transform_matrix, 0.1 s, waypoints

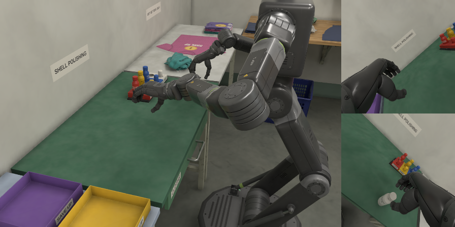R 330 -213 911, 6 1 -100, 99 14 6, 44, tips 15 17 124, 21 77 125, 4 76 125, -13 77 121, -27 79 110. L 424 256 982, 47 -12 -87, -84 22 -49, 51, tips 15 -14 124, 21 -80 126, 4 -79 126, -12 -80 121, -28 -82 109. Base. Camera 11 1246 1553, 27 -83 -50, -95 -30 -1
right matrix: -0.138 0.988 0.064 0.330 0.990 0.138 0.008 -0.213 -0.001 0.065 -0.998 0.911; gripper: 0.044; thumb: 0.015 0.017 0.124; index: 0.021 0.077 0.125; middle: 0.004 0.076 0.125; ring: -0.013 0.077 0.121; little: -0.027 0.079 0.110
left matrix: -0.250 -0.845 0.474 0.424 -0.968 0.220 -0.119 0.256 -0.004 -0.488 -0.873 0.982; gripper: 0.051; thumb: 0.015 -0.014 0.124; index: 0.021 -0.080 0.126; middle: 0.004 -0.079 0.126; ring: -0.012 -0.080 0.121; little: -0.028 -0.082 0.109
base: 0.000 0.000 0.000

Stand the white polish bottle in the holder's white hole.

right matrix: -0.138 0.988 0.063 0.330 0.990 0.138 0.007 -0.214 -0.002 0.063 -0.998 0.890; gripper: 0.045; ring: -0.012 0.077 0.121
left matrix: -0.250 -0.844 0.474 0.424 -0.968 0.220 -0.118 0.256 -0.004 -0.488 -0.873 0.982; thumb: 0.015 -0.013 0.124; middle: 0.004 -0.080 0.126; ring: -0.012 -0.081 0.121; little: -0.027 -0.082 0.109
